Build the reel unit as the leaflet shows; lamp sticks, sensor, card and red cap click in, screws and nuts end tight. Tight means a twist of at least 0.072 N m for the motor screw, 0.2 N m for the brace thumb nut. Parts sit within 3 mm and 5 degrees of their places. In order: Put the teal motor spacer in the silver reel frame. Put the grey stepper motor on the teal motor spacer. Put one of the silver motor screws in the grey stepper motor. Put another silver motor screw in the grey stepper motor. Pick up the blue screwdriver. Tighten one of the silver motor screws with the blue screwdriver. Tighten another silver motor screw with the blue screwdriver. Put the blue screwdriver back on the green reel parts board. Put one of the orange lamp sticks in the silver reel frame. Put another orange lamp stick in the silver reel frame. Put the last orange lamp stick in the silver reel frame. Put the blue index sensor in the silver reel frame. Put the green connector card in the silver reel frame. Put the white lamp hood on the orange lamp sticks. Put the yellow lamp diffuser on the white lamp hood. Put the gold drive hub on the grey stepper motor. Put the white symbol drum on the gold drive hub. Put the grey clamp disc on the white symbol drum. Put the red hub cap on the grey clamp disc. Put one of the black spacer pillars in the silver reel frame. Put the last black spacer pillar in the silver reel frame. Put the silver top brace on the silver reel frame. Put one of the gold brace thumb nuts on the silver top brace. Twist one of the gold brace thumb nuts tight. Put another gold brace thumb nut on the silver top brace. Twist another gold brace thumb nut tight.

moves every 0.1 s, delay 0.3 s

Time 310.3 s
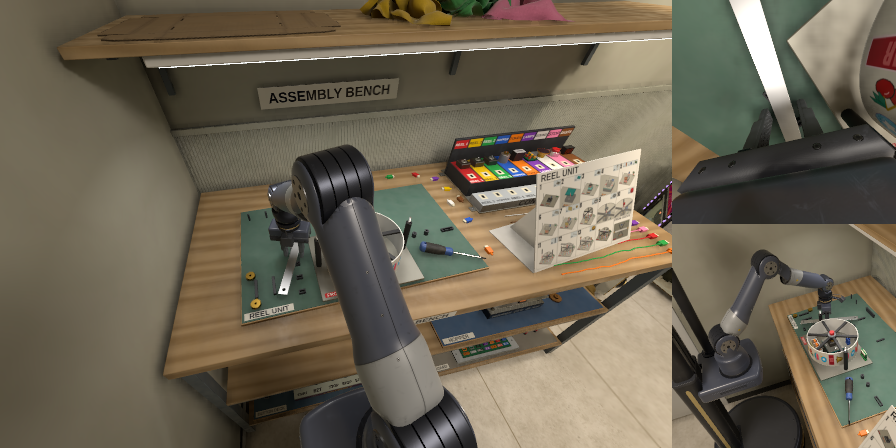C544 R471666388500600500599500488034e502557329

hold
R501488500
R501475500
R501460499
R502449499
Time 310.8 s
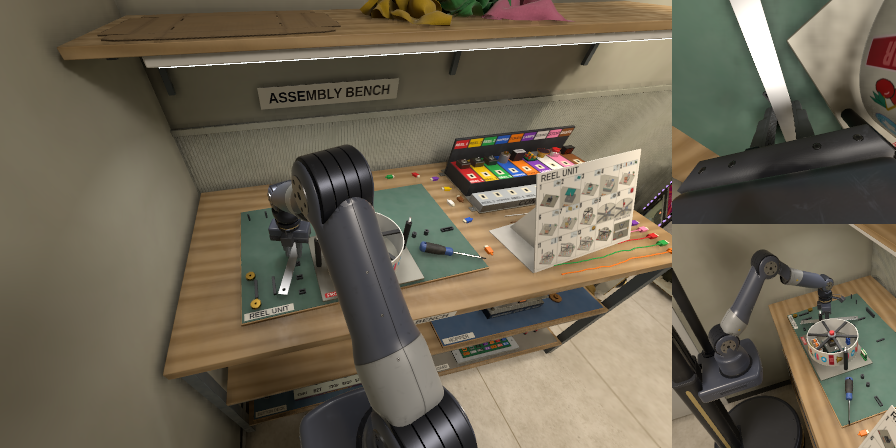C544 R471666388500600500599500489025e502557328

R506442499500504500500
R514441499500509500500
R526451499500517500500
R538464498500525500500
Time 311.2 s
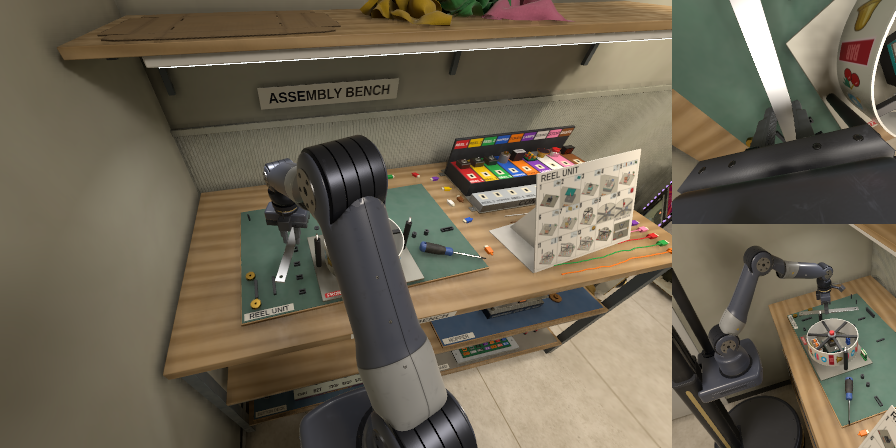C544 R471651388500600500599500489025e505550323

R548477497500532500500
R555484497500536500500
R556488497500538500500
R557489497500538500500
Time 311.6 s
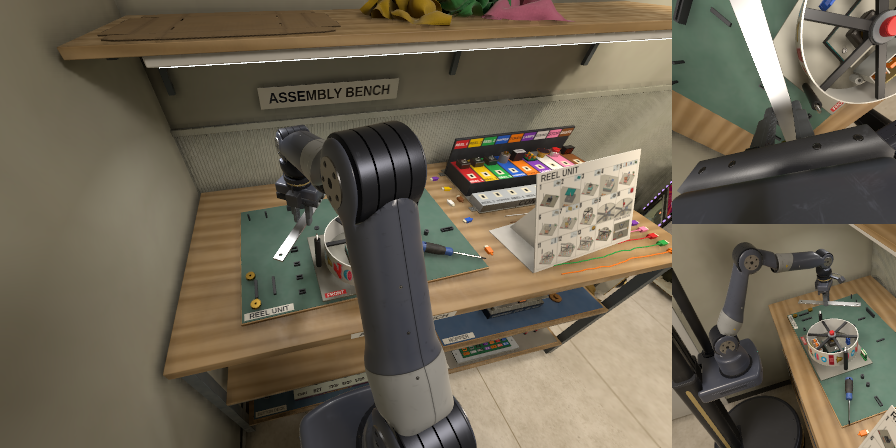C544 R484629388500600500591500459025e513542315

R552491497500535500500
R545493497500530500500
R537501498500524499500
R526510499500517499500
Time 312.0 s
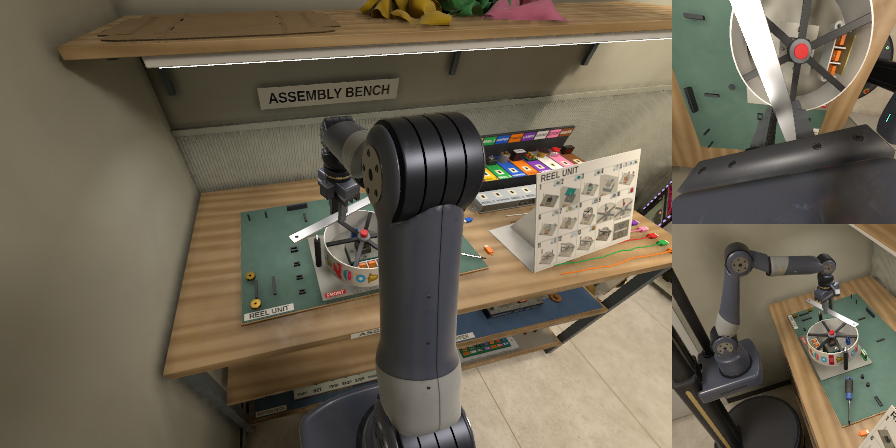C544 R508624387499600500555500417025e523537310

R514519499500510500500
R505521499
R501513499
hold
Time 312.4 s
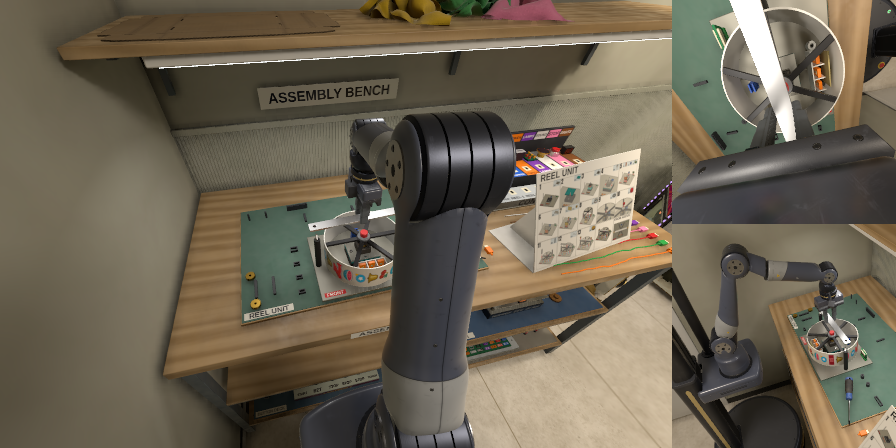C544 R521627386500600500525500403025e529536308

R500499499
hold
hold
hold
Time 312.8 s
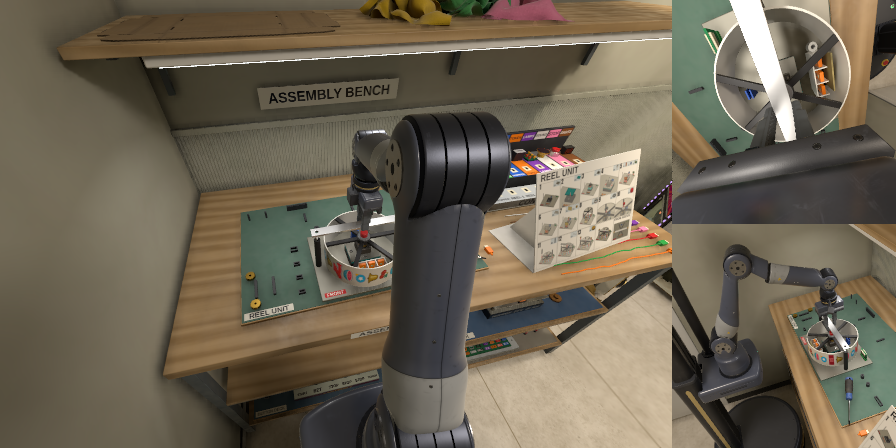C544 R522631386500600500524500403025e529537310

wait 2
R500500499
hold
R500499500
hold
R500501499
R500504498
R500506499499500500500
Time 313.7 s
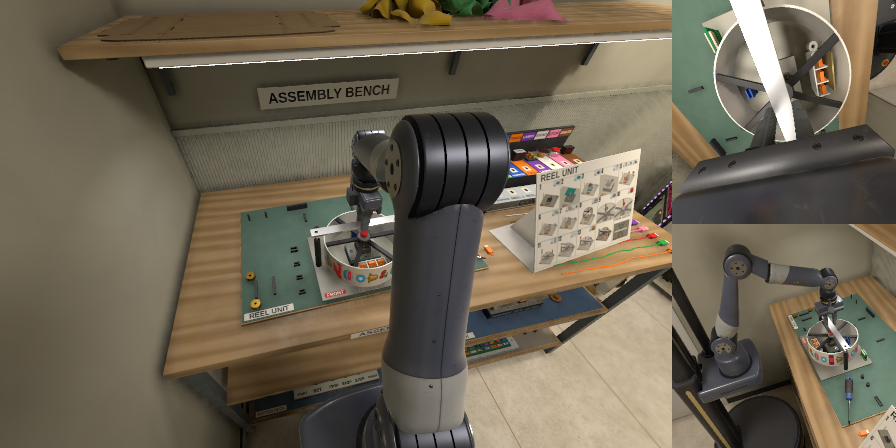C544 R522632386500600500525500403025e529537310

R501506499
R501504500
hold
R500499499
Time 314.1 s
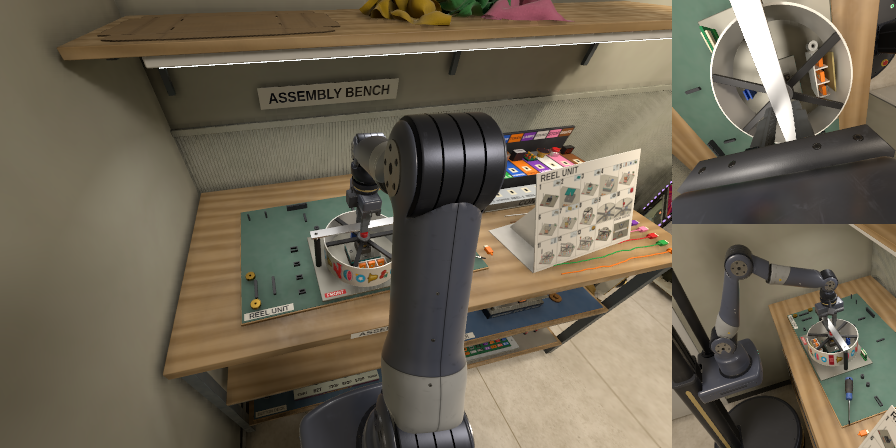C544 R522634386500600499525499403025e529537311

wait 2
R501503500
R501506500
R500507499
R500506499
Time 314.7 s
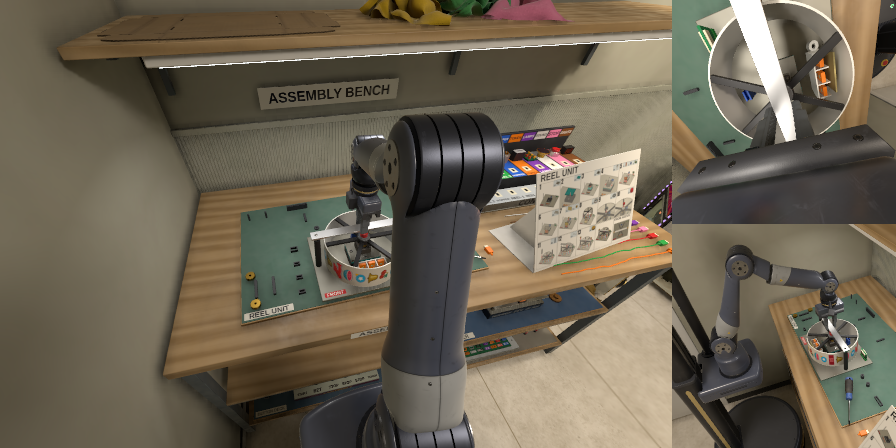C544 R522635386500600499525499403025e529538311

R500505499
R500504499500500501500
R500505499
hold
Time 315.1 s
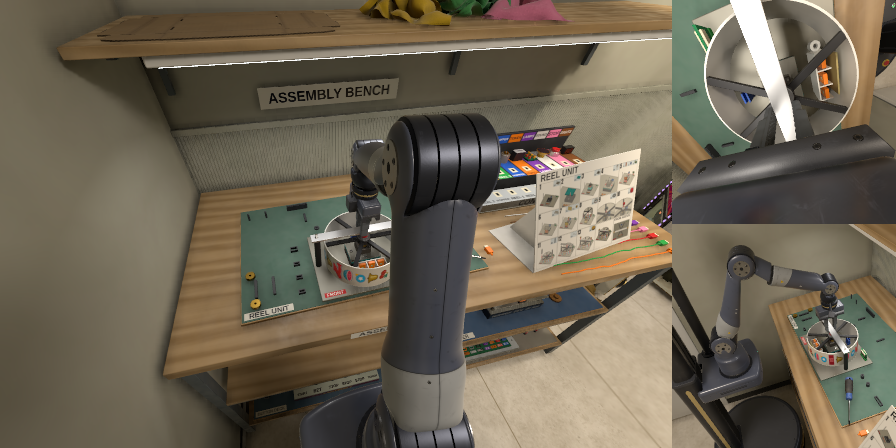C544 R522638386500600499524499403025e529538313

hold
R501505500
R502505500
hold
R501505501
R500505501
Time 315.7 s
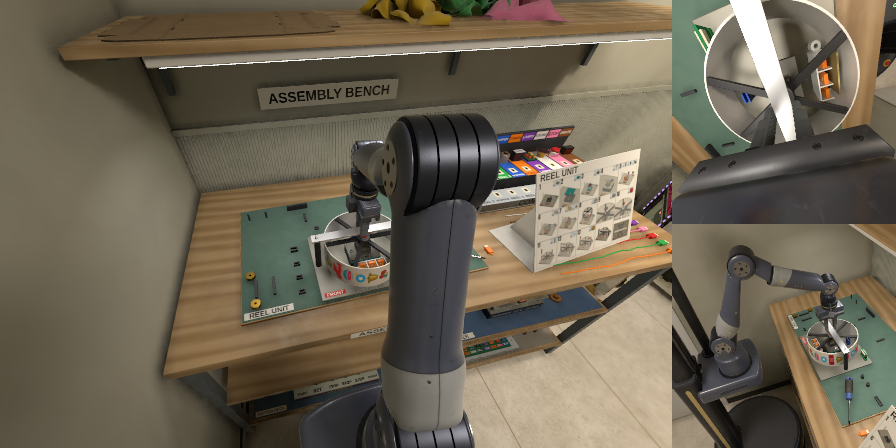C544 R522638386500600500524500403025e529539313

R499505501
hold
R498505500
R498505499
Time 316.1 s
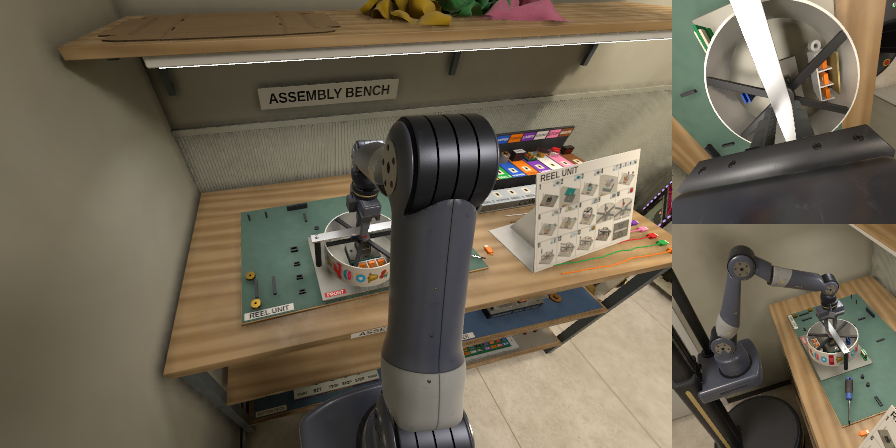C544 R522638387499600499524500403025e529539313

R499505498
hold
R500505497500500500500
hold
R501505497
R501505498
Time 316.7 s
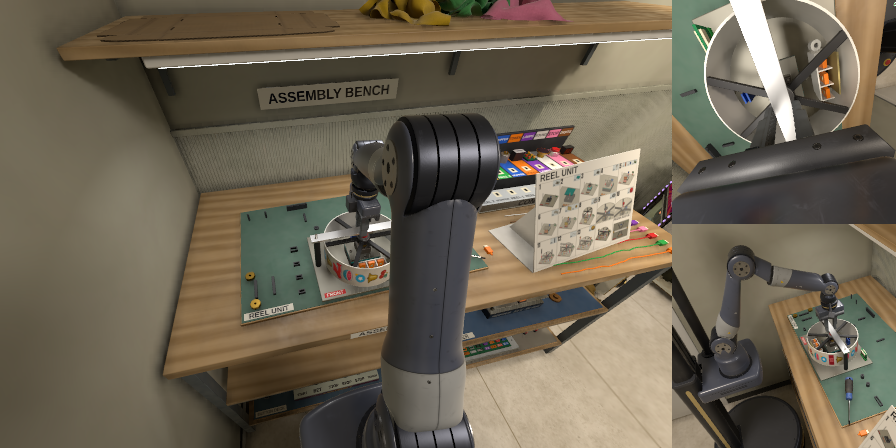C544 R521638386499600500524500403025e528538313

R502505499
hold
R502505500
R501505500
R500505499
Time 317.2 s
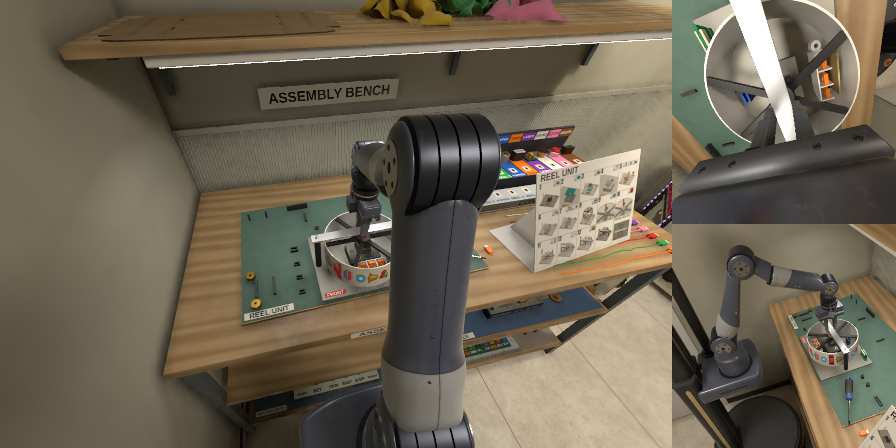C544 R522638386499600500524500403025e529538313

hold
R500505499
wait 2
R502505500
R503505500
R502505501
R501505502
R500505502
R499505501
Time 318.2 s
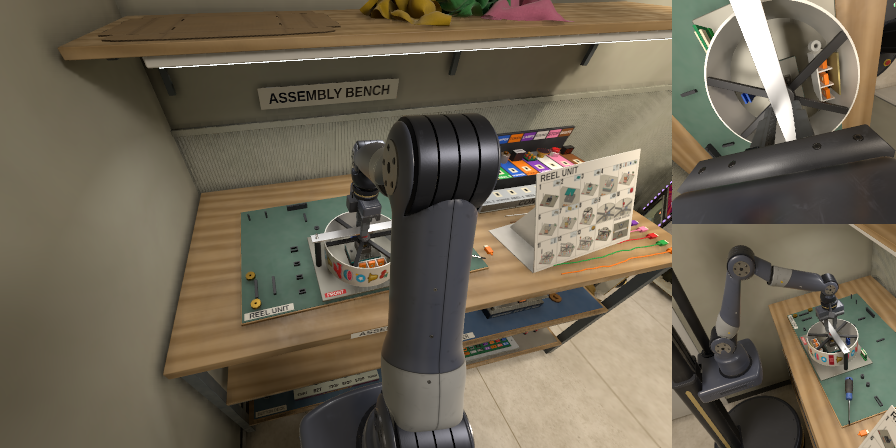C544 R522638387499600500524500403025e529538313

R498505501
R497505500
R497505499
R498505498
R498505497
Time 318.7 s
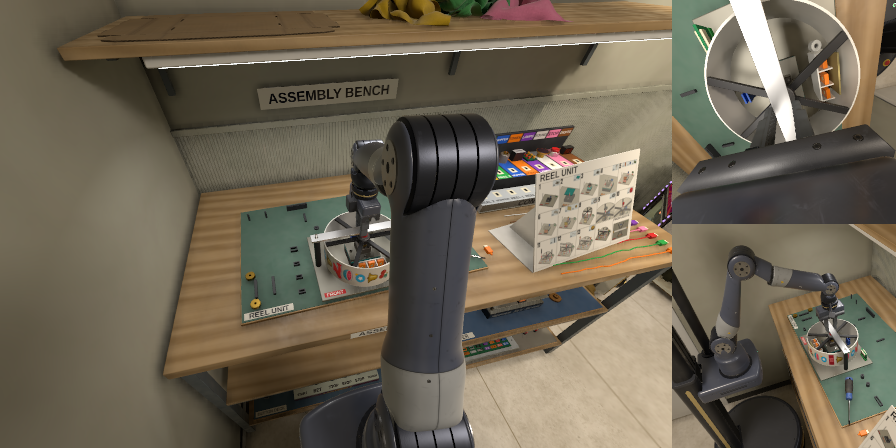C544 R521638387500600499524500403025e528539314

R499505496
R500505496
R501505496
R502505497
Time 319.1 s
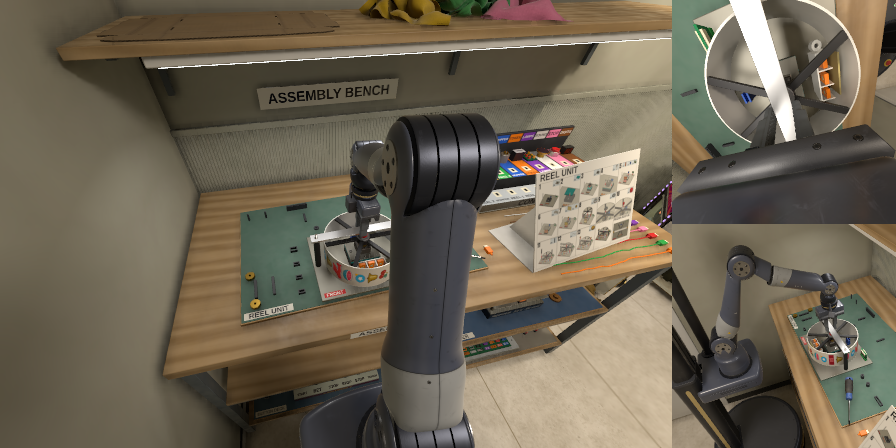C544 R521638386500600500524500403025e528538313

R503505498
R503505499
R502505500
R500505500
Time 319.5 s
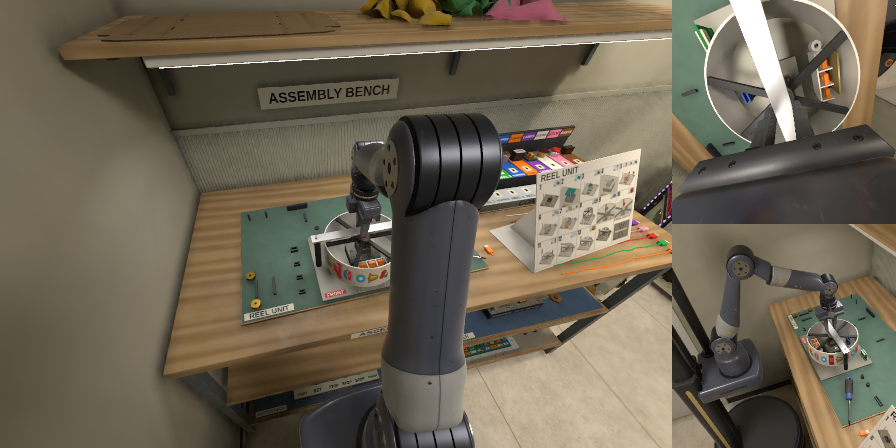C544 R522638386500600501524501403025e529538312

R499505499
hold
hold
R501505499
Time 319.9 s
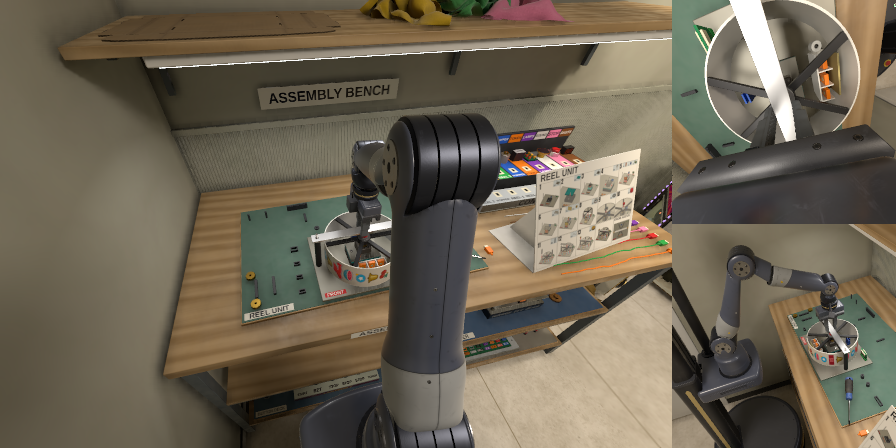C544 R522638387500600500525500403025e529538313

R502505499
R501505500
hold
R500505500
R499505500
hold
R498505499
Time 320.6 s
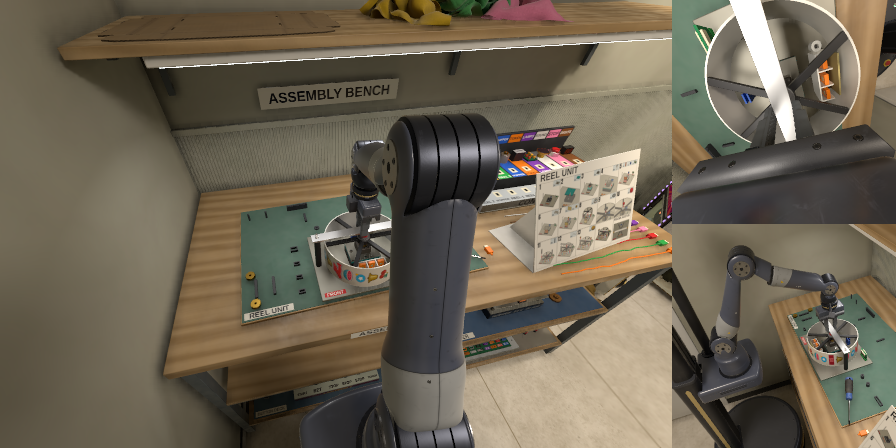C544 R522638387500600500524500403025e529539313

hold
R499505498
hold
R500505497
hold
R501505497
R501505498
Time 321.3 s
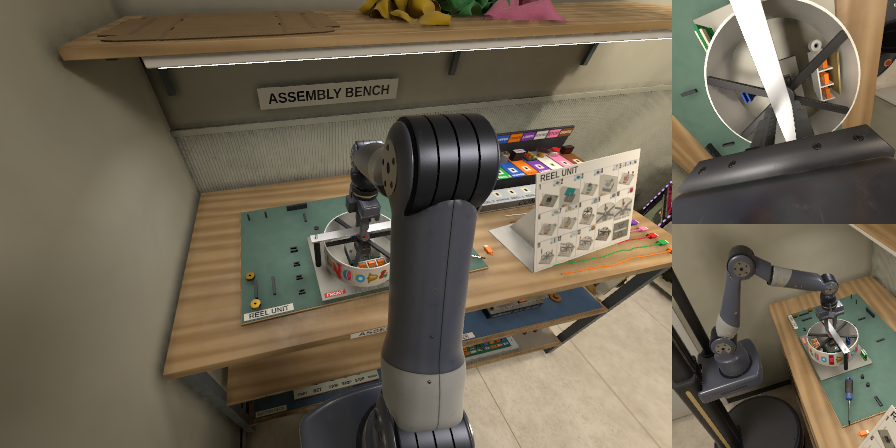C544 R521638386500600500524500403025e528538313

R502505499
hold
R501505500
R500505499
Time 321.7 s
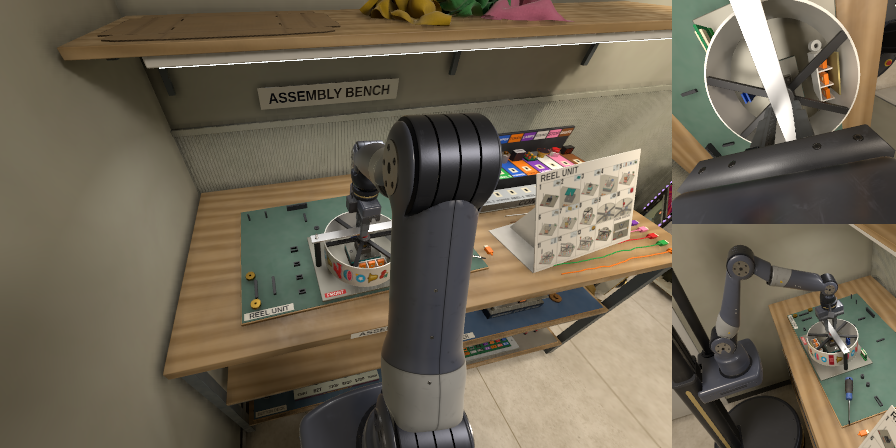C544 R522638386500600500524501403025e529538312

R499505499
hold
hold
R500500499
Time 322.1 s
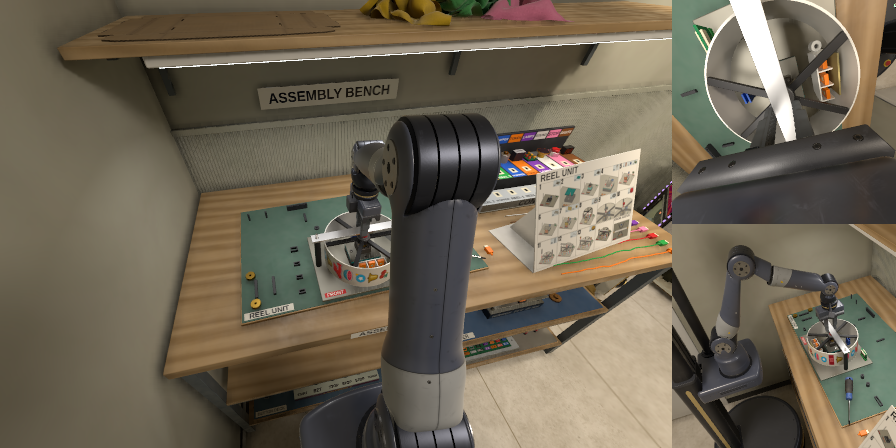C544 R522638386500600500525500403025e529538313

R500496499
R500491499
R500488499
R500488499
R501489499
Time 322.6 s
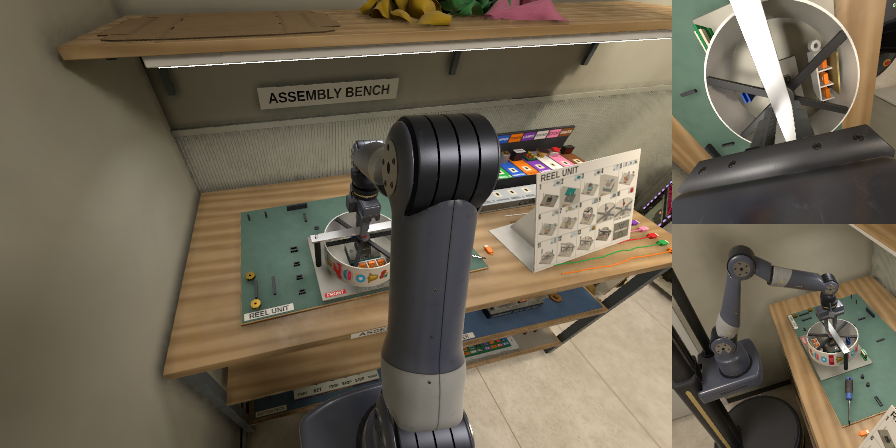C544 R522637386500600500524500403025e529538312

R501489500
R501489500
R500489499
R500490499
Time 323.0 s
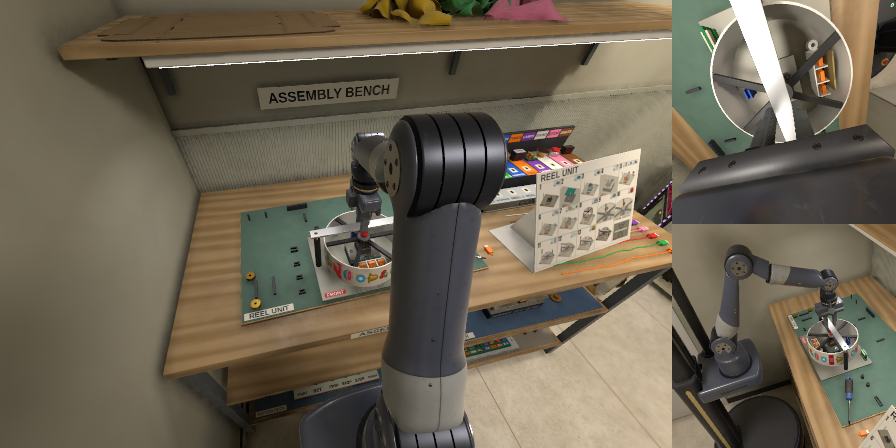C544 R522632386499600500524500403025e529537310

R501494499
hold
hold
hold
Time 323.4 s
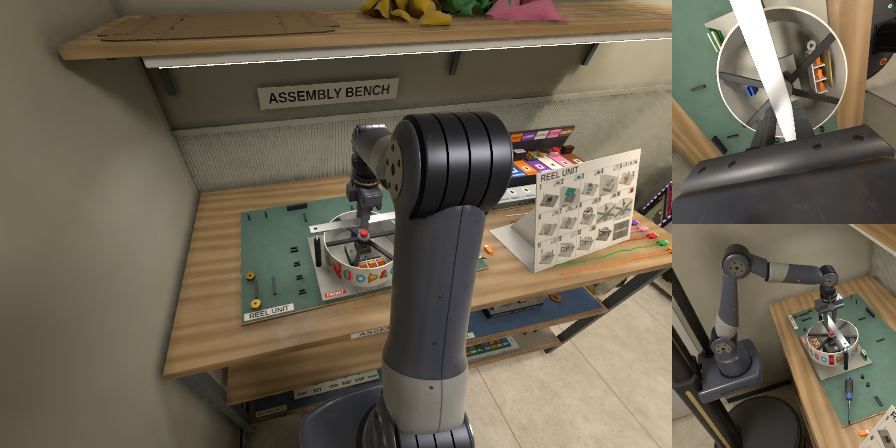C544 R521628386499600500524500403025e529537309

R500503499
R501506500500500501500
R502508500500500502500
R502508499500501502500
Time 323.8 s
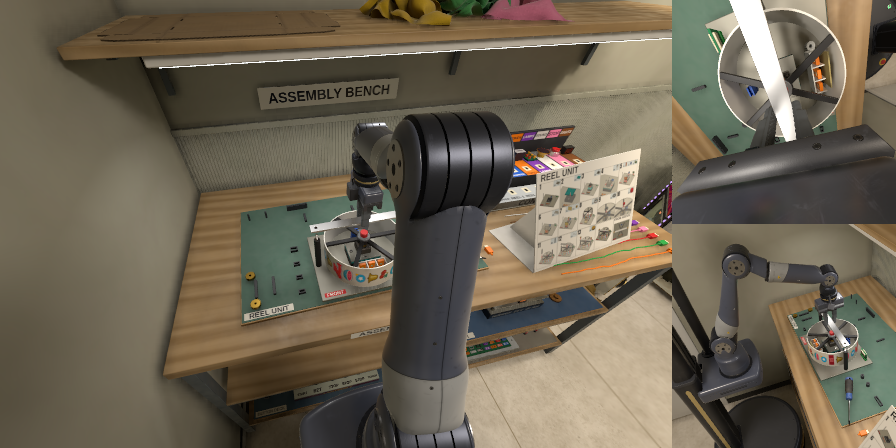C544 R522628386499600500524500403025e529536309

R501508499
R501507499500500501500
R501506499
R501505499
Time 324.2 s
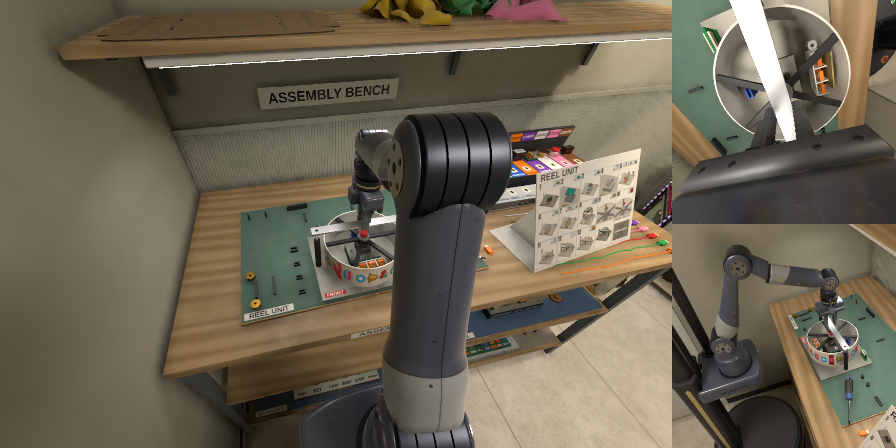C544 R522632386497600500523500403025e529537310

hold
hold
hold
R500503500
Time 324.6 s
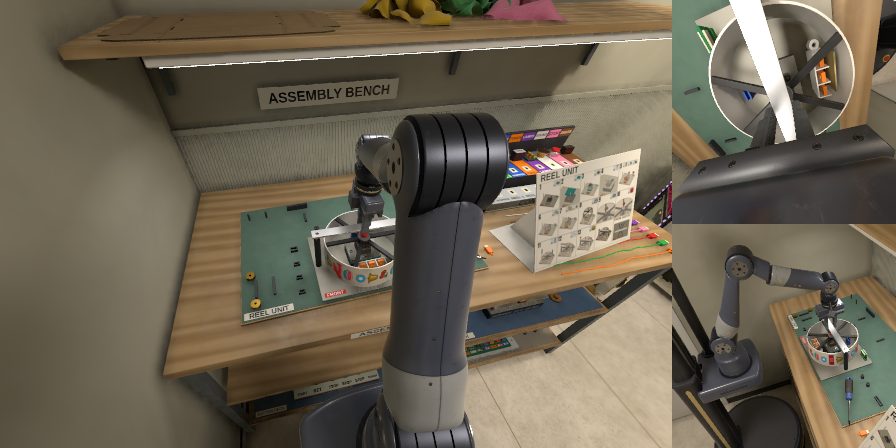C544 R522634386496600499524500403025e530538311

R500506499
R501507499
R501506499
R501506499
R501508499
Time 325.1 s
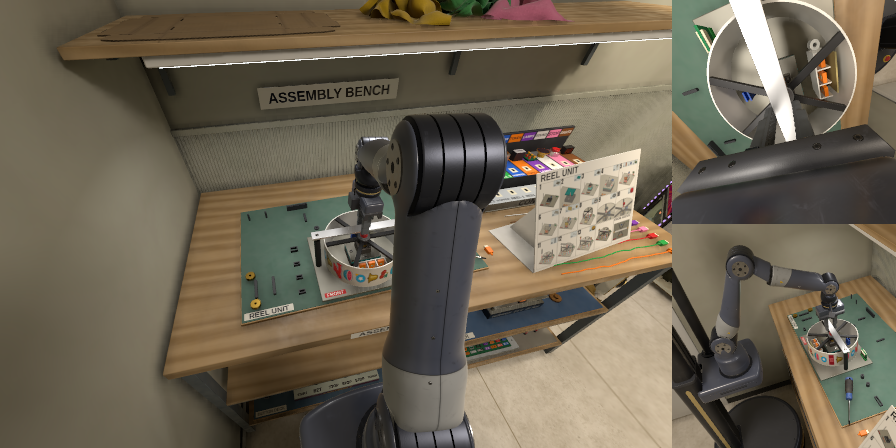C544 R522636386497600499524500403025e529538312

R501504499499501500500
hold
hold
R503504499
